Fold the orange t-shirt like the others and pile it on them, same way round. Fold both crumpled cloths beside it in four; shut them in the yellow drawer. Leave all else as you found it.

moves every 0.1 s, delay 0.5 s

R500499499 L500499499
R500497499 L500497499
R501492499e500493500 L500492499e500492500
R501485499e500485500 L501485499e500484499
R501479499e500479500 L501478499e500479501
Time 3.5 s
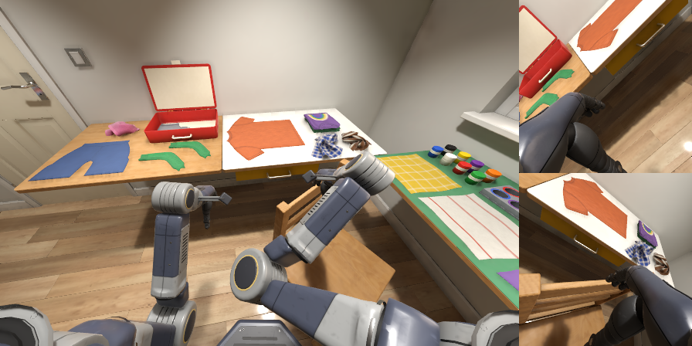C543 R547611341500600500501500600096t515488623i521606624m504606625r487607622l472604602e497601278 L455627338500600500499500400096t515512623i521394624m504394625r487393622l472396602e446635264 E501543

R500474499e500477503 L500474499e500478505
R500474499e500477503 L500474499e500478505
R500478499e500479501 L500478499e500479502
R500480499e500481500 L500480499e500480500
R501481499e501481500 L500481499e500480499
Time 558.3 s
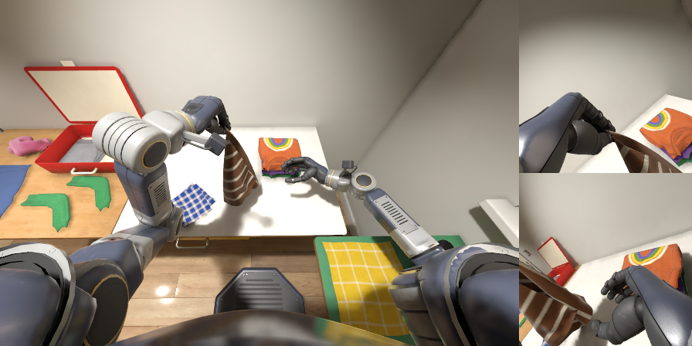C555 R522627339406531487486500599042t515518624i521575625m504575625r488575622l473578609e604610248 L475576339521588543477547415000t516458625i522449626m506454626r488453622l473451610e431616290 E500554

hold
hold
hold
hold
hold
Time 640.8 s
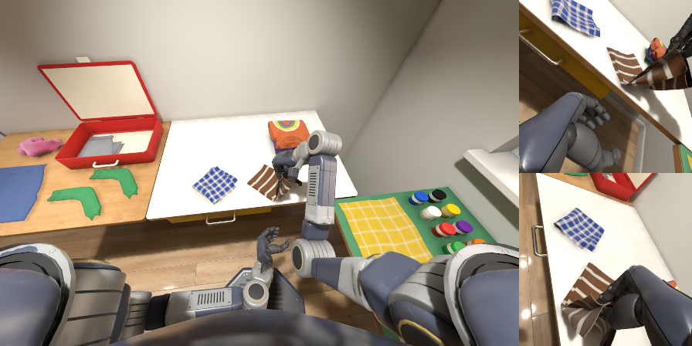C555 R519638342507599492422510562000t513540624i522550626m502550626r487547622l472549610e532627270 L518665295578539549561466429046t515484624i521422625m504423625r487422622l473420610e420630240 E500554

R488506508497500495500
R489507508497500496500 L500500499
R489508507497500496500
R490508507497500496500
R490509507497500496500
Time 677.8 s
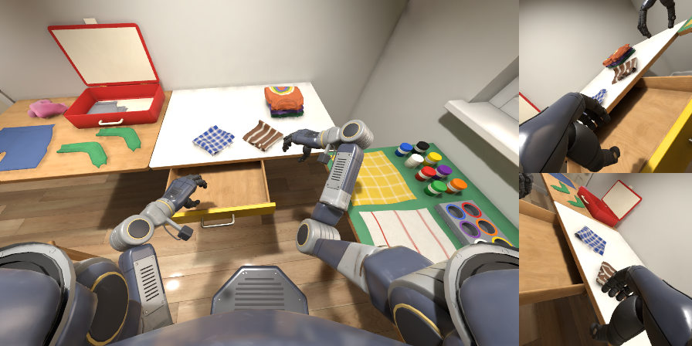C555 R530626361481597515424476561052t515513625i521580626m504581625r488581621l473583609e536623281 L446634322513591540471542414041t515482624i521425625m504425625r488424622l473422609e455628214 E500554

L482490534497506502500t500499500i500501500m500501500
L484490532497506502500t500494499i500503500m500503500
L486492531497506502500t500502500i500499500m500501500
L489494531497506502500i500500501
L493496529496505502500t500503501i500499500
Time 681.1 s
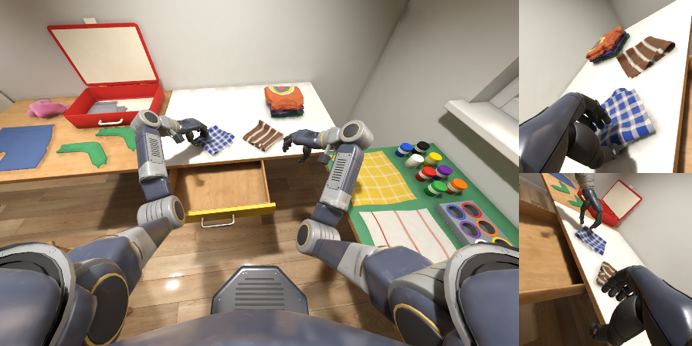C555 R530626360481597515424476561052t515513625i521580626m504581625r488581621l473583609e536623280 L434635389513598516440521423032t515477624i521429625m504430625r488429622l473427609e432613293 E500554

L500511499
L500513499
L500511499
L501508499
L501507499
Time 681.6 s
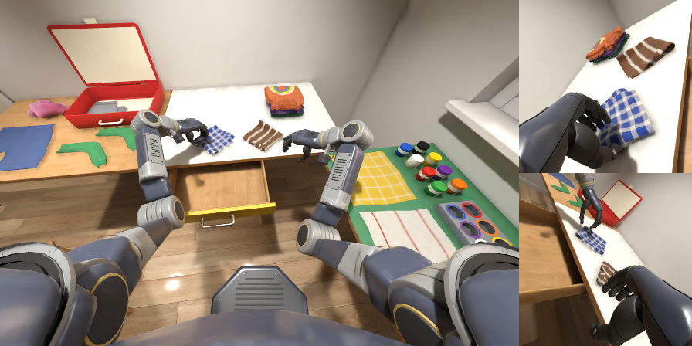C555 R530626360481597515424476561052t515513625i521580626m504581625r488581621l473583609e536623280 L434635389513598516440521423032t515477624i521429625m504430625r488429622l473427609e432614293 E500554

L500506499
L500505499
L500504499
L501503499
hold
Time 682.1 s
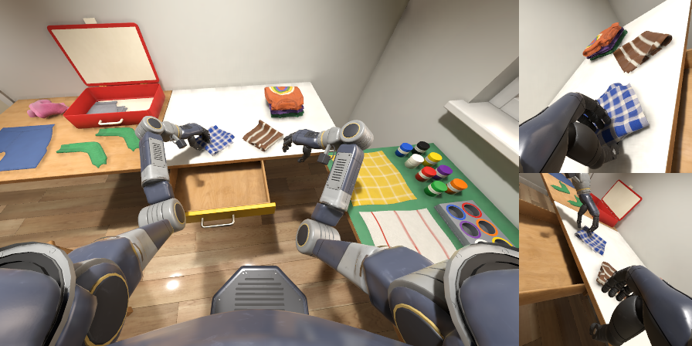C555 R530626360481597515424476561052t515513625i521580626m504581625r488581621l473583609e536623280 L434642389513598516440521423032t515477624i521429625m504430625r488429622l473427609e432615292 E500554

hold
L501501500501500500500t500495500i500504500m500505500r500505500l500505500
L502502500501500499500
L502502501501500499500t500495500m500505500r500505500l500505500
L502501501501500499500t500495500i500504500m500505500r500505500l500505500
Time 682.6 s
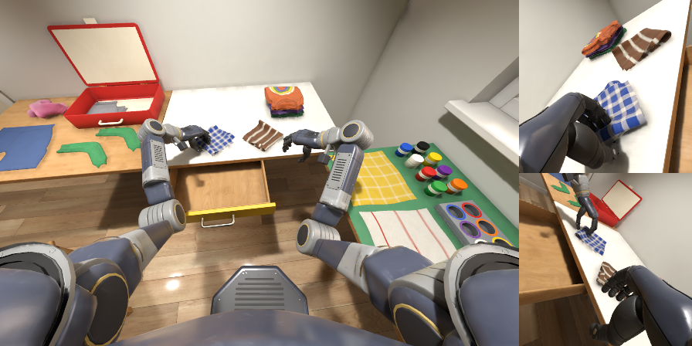C555 R530626360481597515424476561052t515513625i521580626m504581625r488581621l473583609e536623280 L434644389513598516440521423032t515477624i521429625m504430625r488429622l473427609e433615291 E500554

L503501501501500499500t500496500i500504500m500505500r500505500l500505500
L503501501501500499500t500496500m500505500r500505500l500505500
L502501501501500499500t500496500i500504500m500505500r500505500l500504500
L502501501501500499500t500496500i500504500m500505500r500505500l500504500
L502501501502500499500t500495500i500504500m500506500r500505500l500504500
L503501501t500495500i500504500m500506499r500506500l500504500
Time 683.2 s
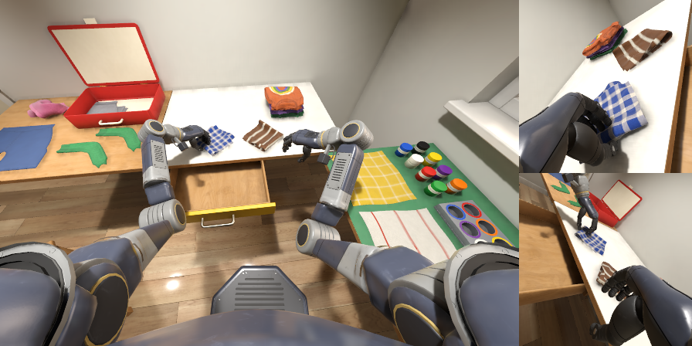C555 R530626361481597515424476561052t515513625i521580626m504581625r488581621l473583609e536623280 L434644390514597518440522423022t515471624i521434625m504435625r488435622l473433609e433615292 E500554

L503501501t500495500i500504500m500506499r500506500l500504500
L502501501501500499500t500494500i500504500m500507499r500506500l500504500
L502501501t500494499i500505500r500506500l500504500
L502502501501500499500t499492499i500505500m500507499l500505500
Lt499497499i500506500m500502499l500505500
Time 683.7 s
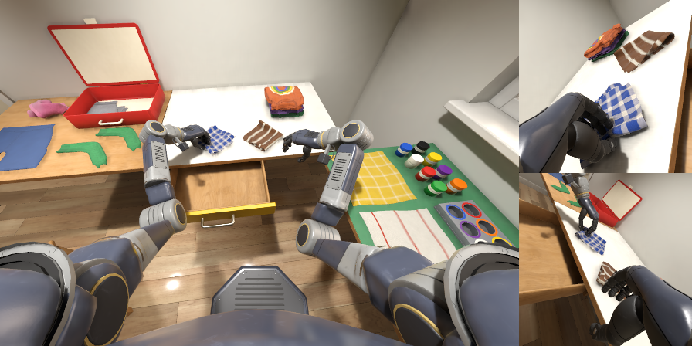C555 R530626361481597515424476561052t515513625i521580626m504581625r488581621l473583609e536623280 L435644391515597520441525423010t515466625i521440625m504442626r488443622l473440609e433615292 E500554

Li500507499r500502499l500505500
Li499508498
Lt500486496m501506497
Lt502472489i498512494m501510495
Lt504460480i498519490m501513493
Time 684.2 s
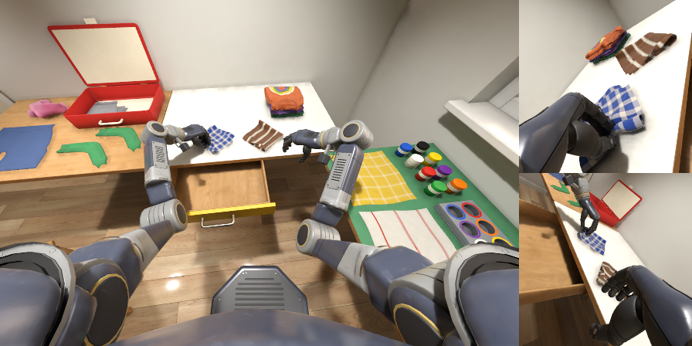C555 R530626361481597515424476561052t515513625i521580626m504581625r488581621l473583609e536623280 L436644392517596522441528424003t516464626i521445626m504447627r488451622l473446609e433615292 E500554

Lt505457477i498521489m501514493
Lt505459478
hold
hold
L500500498500500500500
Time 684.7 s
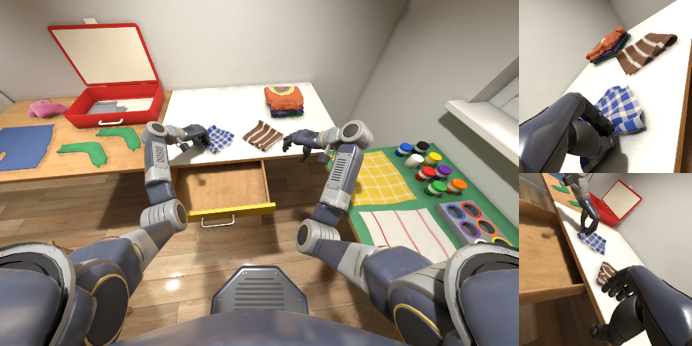C555 R530626361481597515424476561052t515513625i521580626m504581625r488581621l473583609e536623280 L436644392517596522441528424001t516463625i521448626m504447626r488453621l473451609e433615292 E500554

L500498498501500499500
L500496498
L499494498
L499493499501500500500
L500492499501500499500
L500492499501500499500
L500491499
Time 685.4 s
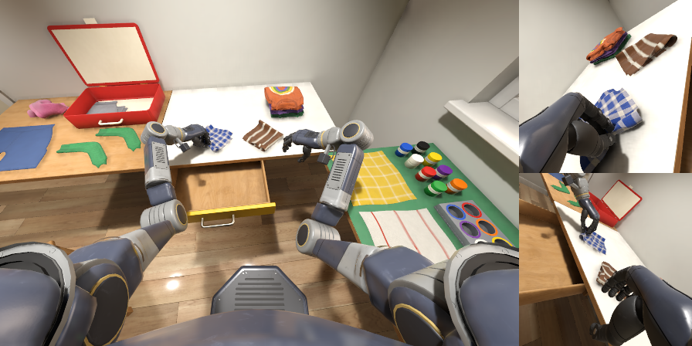C555 R530626361481597515424476561052t515513625i521580626m504581625r488581621l473583609e536623280 L436644392518596523441529424000t516462625i521447626m504448626r488453621l473451609e434616291 E500554

L500491499
L501490499
L501489499
L501489500
L501488500
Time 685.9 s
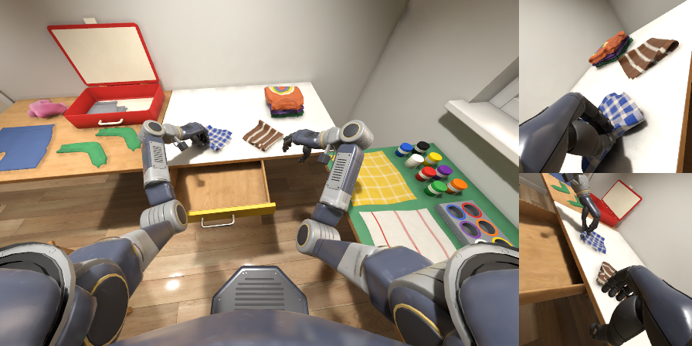C555 R530626360481597515424476561052t515513625i521580626m504581625r488581621l473583609e536623280 L436641392519595524442530425000t516462625i521447626m504448626r488453621l473451609e433616291 E500554

L501487500
L502486500
L502487500
L501491500
hold
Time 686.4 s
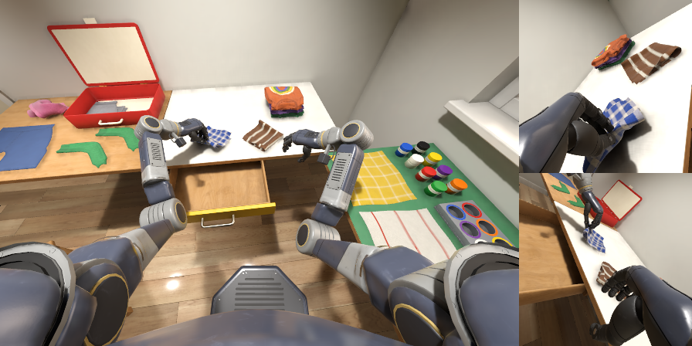C555 R530626360481597515424476561052t515513625i521580626m504581625r488581621l473583609e536623280 L436636392519595524442531425000t516462625i521447626m504448626r488453621l473451609e433615292 E500554

hold
hold
L501495502
L501490504
L502488504499500501500
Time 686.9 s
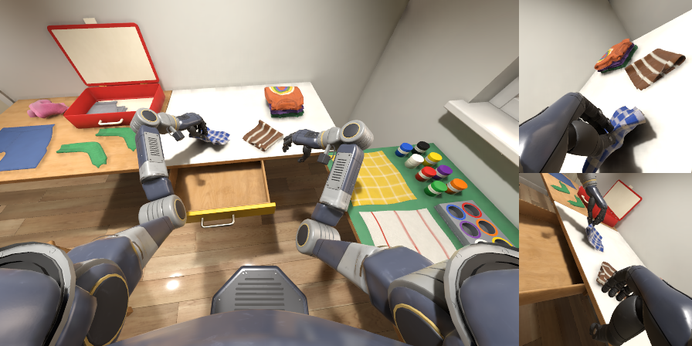C555 R530626360481597515424476561052t515513625i521580626m504581625r488581621l473583609e536623280 L437630392519595524442531425000t516462625i521447626m504448626r488453621l473451609e433613294 E500554

L502490503
L503489503499500501500
L503489502499500501500
L503488501499500501500
L503489500
L503489499499500501500
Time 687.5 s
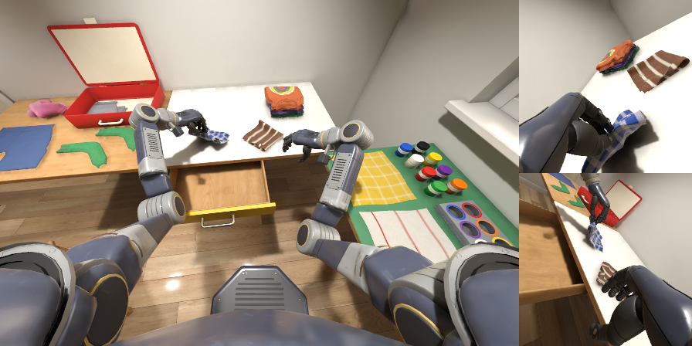C555 R530626360481597515424476561052t515513625i521580626m504581625r488581621l473583609e536623280 L437626394518595523442530424000t516462625i521447626m504448626r488453621l473451609e432611296 E500554

L504488499
L504487499499502501500
L505488497499503501500
L506487496499504501500
L507486494499504501500
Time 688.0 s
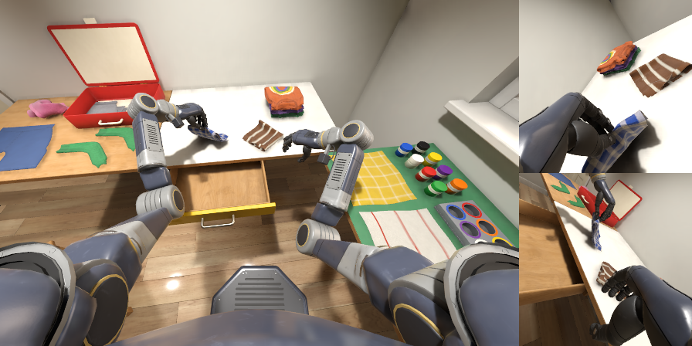C555 R530626360481597515424476561052t515513625i521580626m504581625r488581621l473583609e536623280 L438621395517596522441527424000t516462625i521447626m504448626r488453621l473451609e432608299 E500554

L507486493499504501500
L508486492499504501500
L509488491499504501500
L510490491499504501500
L510492490499504500500
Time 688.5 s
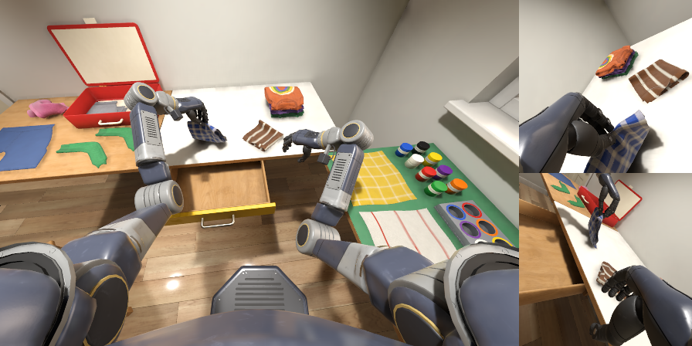C555 R530626360481597515424476561052t515513625i521580626m504581625r488581621l473583609e536623280 L440615395516597519438525426000t516462625i521447626m504448626r488453621l473451609e432605301 E500554

L510494490499504500500
L511497489499505501500
L511499488500507500500
L512500487500508500500
L513500485500507500500
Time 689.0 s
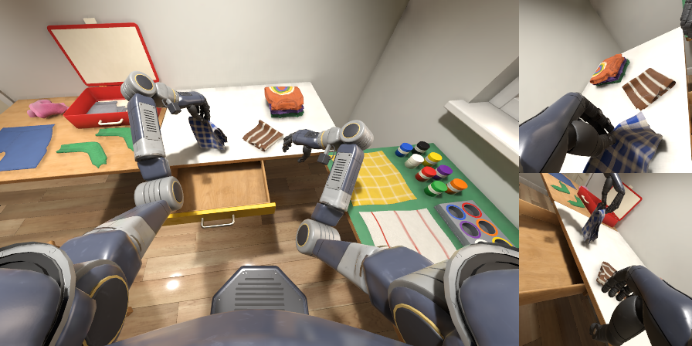C555 R530626360481597515424476561052t515513625i521580626m504581625r488581621l473583609e536623280 L445608391515598516432522430000t516462625i521447626m504448626r488453621l473451609e433603303 E500554

L514499484500507500500
L515499483500508500500
L516499482500508500500
L516499482500507500500
L516499481499507500500
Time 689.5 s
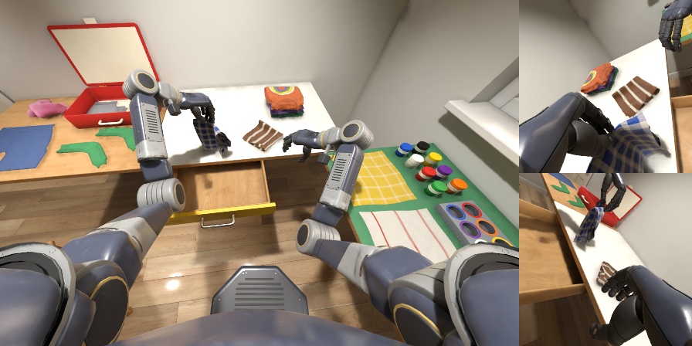C555 R530626360481597515424476561052t515513625i521580626m504581625r488581621l473583609e536623280 L451607385516598513425521438000t516462625i521447626m504448626r488453621l473451609e434604302 E500554

L516499481499508500500
L516500482500508500500
L516500483500508500500
L516499484500508500500
L515499484500507500500
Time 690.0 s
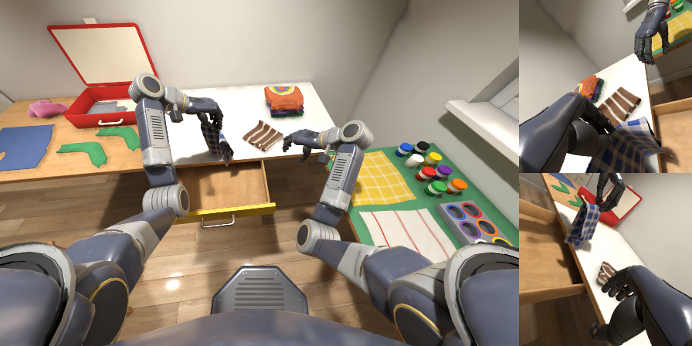C555 R530626360481597515424476561052t515513625i521580626m504581625r488581621l473583609e536623280 L459607376518598512417521449000t516462625i521447626m504448626r488453621l473451609e436608299 E500554

L515500485500506500500
L515501486500506500500
L514503487500506499500
L514505487499506499500
L515506487500506500500
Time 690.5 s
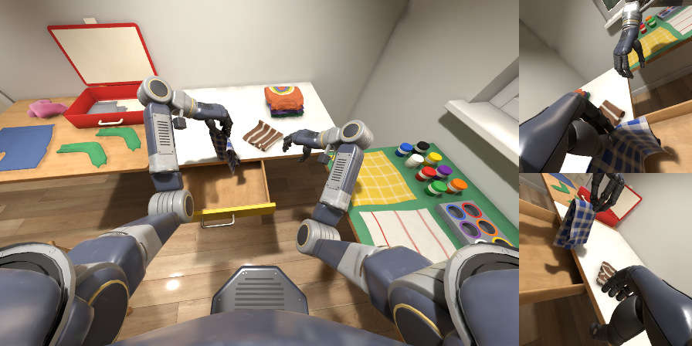C555 R530626360481597515424476561052t515513625i521580626m504581625r488581621l473583609e536623280 L468607367519598508410521462000t516462625i521447626m504448626r488453621l473451609e439611297 E500554

L515507488500506500500
L514509488500506500500
L514510488500506500500
L515510488500505500500
L514511489500505500500
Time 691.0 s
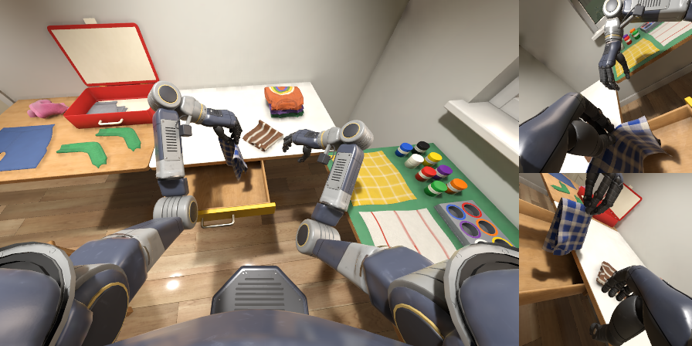C555 R530626360481597515424476561052t515513625i521580626m504581625r488581621l473583609e536623280 L476609359520598506406521472000t516462625i521447626m504448626r488453621l473451609e442613295 E500554

L514511489500506500500
L514511490500506500500
L508506494
L502502497
hold
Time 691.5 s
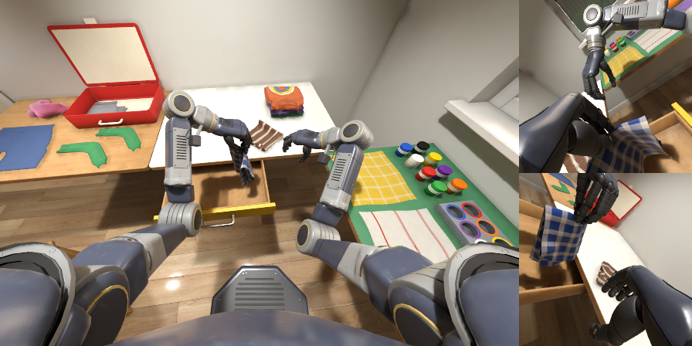C555 R530626360481597515424476561052t515513625i521580626m504581625r488581621l473583609e536623280 L484614353521598504404521483000t516461625i521447626m504448626r488453621l473451609e444617291 E500554

L500499499
hold
hold
hold
hold
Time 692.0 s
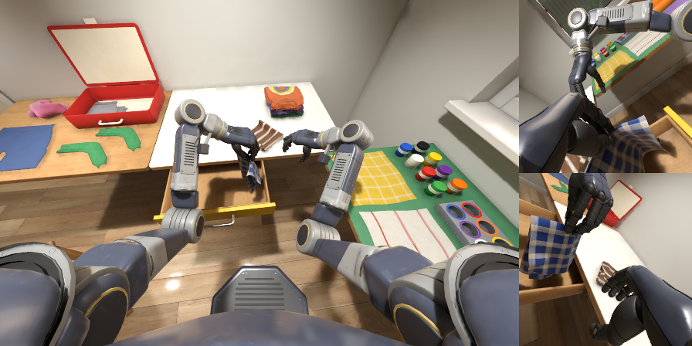C555 R529626360481597515424476561052t515513625i521580626m504581625r488581621l473583609e536623280 L489618349521598502403521490000t516461625i521447626m504448626r488453621l473451609e445619289 E500554

hold
hold
hold
hold
hold
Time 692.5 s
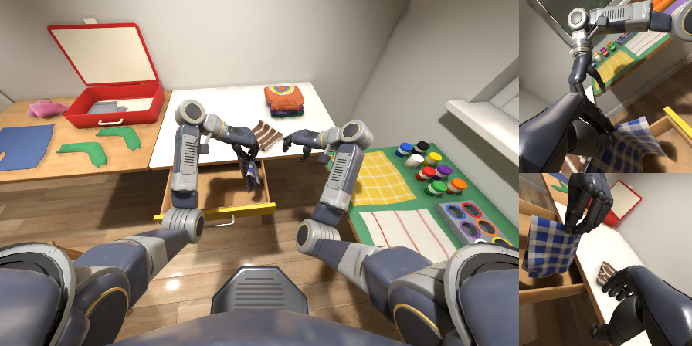C555 R530626360481597515424476561052t515513625i521580626m504581625r488581621l473583609e536623280 L489618349521598502403521490000t516461625i521447626m504448626r488453621l473451609e446619289 E500554

hold
hold
hold
hold
hold
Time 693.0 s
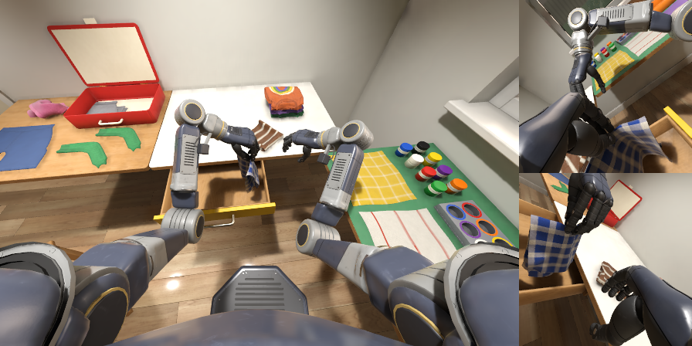C555 R530626360481597515424476561052t515513625i521580626m504581625r488581621l473583609e536623280 L489618349521598502403521490000t516461625i521447626m504448626r488453621l473451609e446619289 E500554

hold
hold
hold
hold
hold
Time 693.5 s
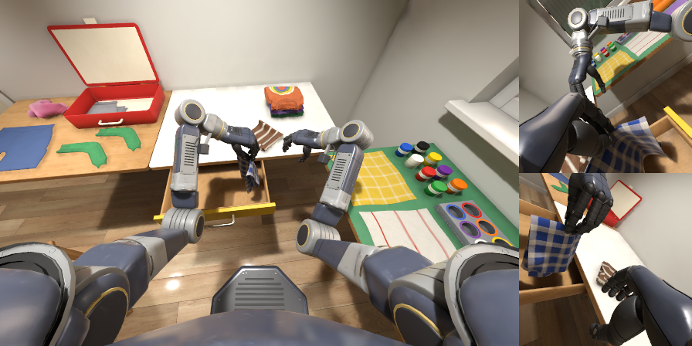C555 R530626360481597515424476561052t515513625i521580626m504581625r488581621l473583609e536623280 L489618349521598502403521490000t516461625i521447626m504448626r488453621l473451609e446619289 E500554

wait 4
R508499503 L503494499
R516498506 L507489499
R519497507 L509488499
R518498507 L509489499
R517498507 L510490500
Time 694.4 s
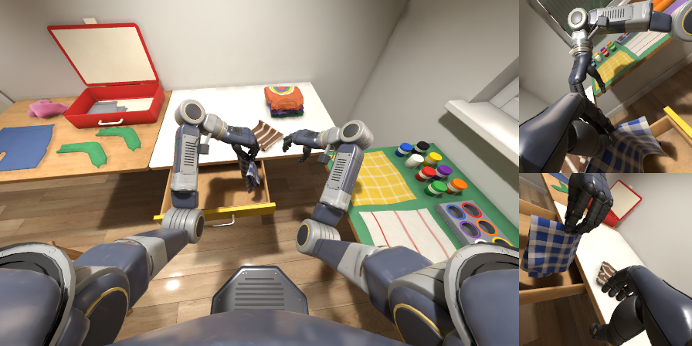C555 R530626360481597515424476561052t515513625i521580626m504581625r488581621l473583609e536623280 L489618349521598502403521490000t516461625i521447626m504448626r488453621l473451609e446619289 E500554

R515498507 L511492500
R514498507 L511495500
R513498506 L511496500
R513497507 L514498500
R512498507 L516500500
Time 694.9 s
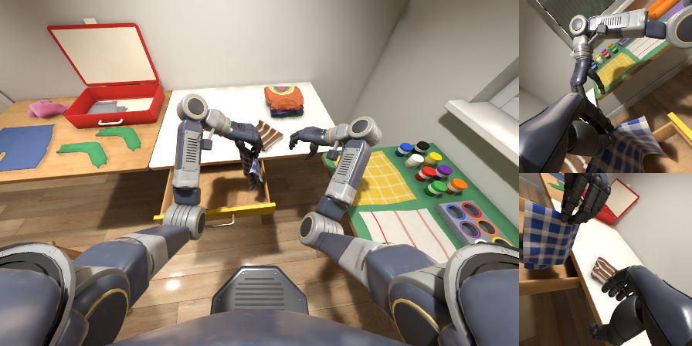C555 R537625364481597515424476561052t515513625i521580626m504581625r488581621l473583609e539621285 L492614349521598502403521490000t516461625i521447626m504448626r488453621l473451609e447617291 E500554

R512498507 L518501500
R511497507 L520501501
R511497507 L520501501
R509498506 L518502501
R506498504 L514503501
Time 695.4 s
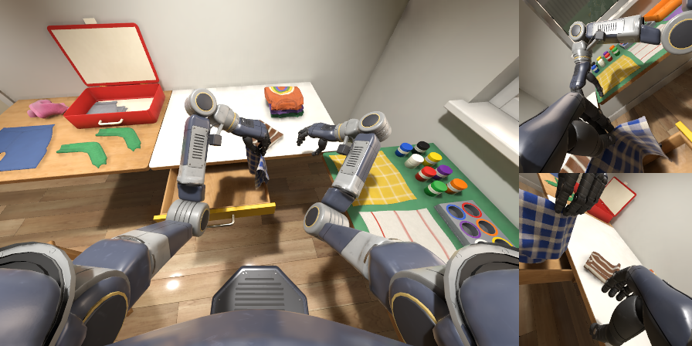C555 R545625368481597515424476561052t515513625i521580626m504581625r488581621l473583609e542617290 L499611350521598502403521490000t516461625i521447626m504448626r488453621l473451609e450615293 E500554

R503498502 L509503500
R501499501 L504504499
R500499500 L500506498501500499500
L498509499501500498500
L497511499
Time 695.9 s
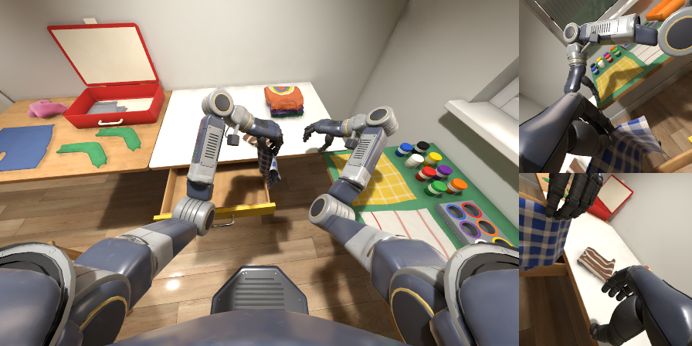C555 R551624372481597515424476561052t515513625i521580626m504581625r488581621l473583609e546614294 L509612351521598502403521490000t516461625i521447626m504448626r488453621l473451609e453614294 E500554

L497512499500500499500
L497512499500500499500
L497511499500500499500
L496510498500500499500
L495508498500500498500
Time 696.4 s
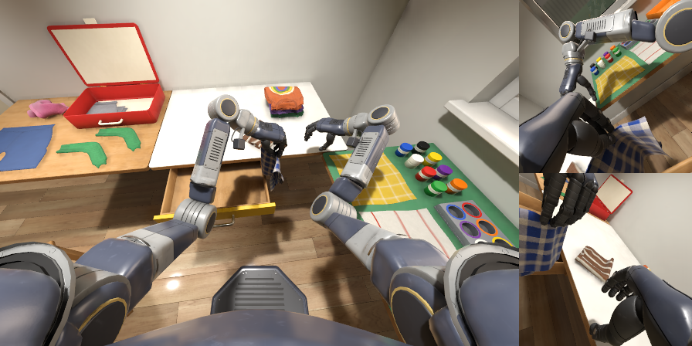C555 R552624373481597515424476561052t515513625i521580626m504581625r488581621l473583609e547613295 L512616351522598503403522490000t516461625i521447626m504448626r488453621l473451609e454615292 E500554

L494507498500500497500
L491506499501500497500
L488505499501500497500
L486506498500500497500
L486505497500500497500
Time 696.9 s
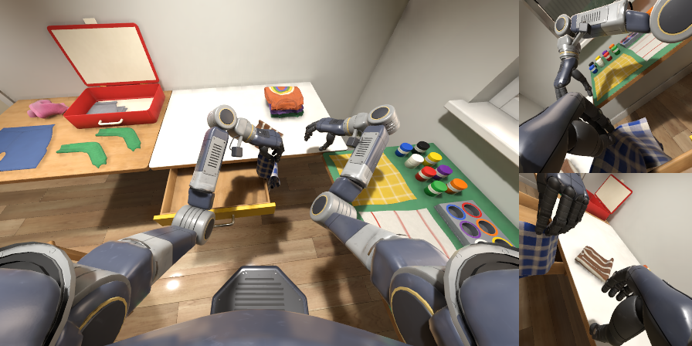C555 R552624373481597515424476561052t515513625i521580626m504581625r488581621l473583609e547613295 L510622351524597503403524490000t516461625i521447626m504448626r488453621l473451609e452618288 E500554

L485505497500500498500
L485505498500500498500
L486505498500500497500
L486506497501500497500
L487507497501500498500
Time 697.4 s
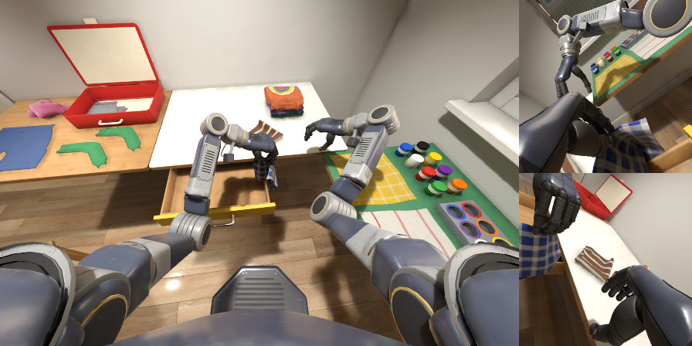C555 R552624373481597515424476561052t515513625i521580626m504581625r488581621l473583609e547613295 L506626351529596503405529490000t516461625i521447626m504448626r488453621l473451609e450621285 E500554

L488507498500500498500
L489507498500501498500
R500499499 L489508498500501498500
L488508498500500498500
L489508498500500498500
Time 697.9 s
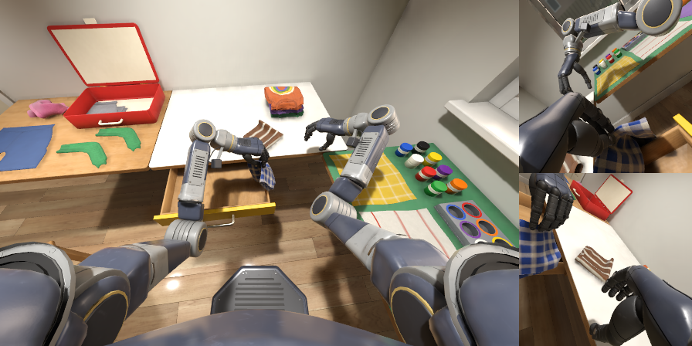C555 R552624373481597515424476561052t515513625i521580626m504581625r488581621l473583609e547613295 L498629350534594504407534490000t516461625i521447626m504448626r488453621l473451609e447624281 E500554

L489508498500500498500
L489508498501500497500
L489509498
L490509498500500498500
L490508498500500498500
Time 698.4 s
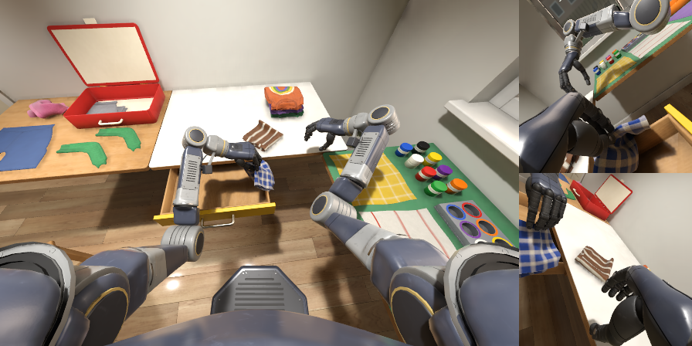C555 R552624373481597515424476561052t515513625i521580626m504581625r488581621l473583609e547613295 L492634349538593504408538491000t516461625i521447626m504448626r488453621l473451609e445625278 E500554

L490508498500500498500
L490508498500500498500
L491509498500500498500
L491509498
L491508498501500499500
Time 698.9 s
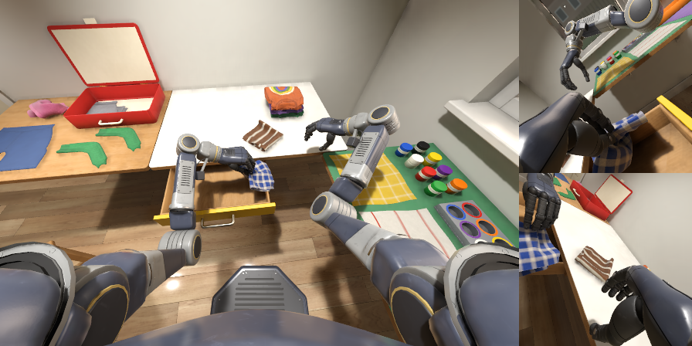C555 R552623373481597515424476561052t515513625i521580626m504581625r488581621l473583609e547613295 L486639349542591505410542491000t516461625i521447626m504448626r488453621l473451609e444627276 E500554

L491508499501500498500
L491509498
L492508498500500499500
L492508498500500498500
L492509499
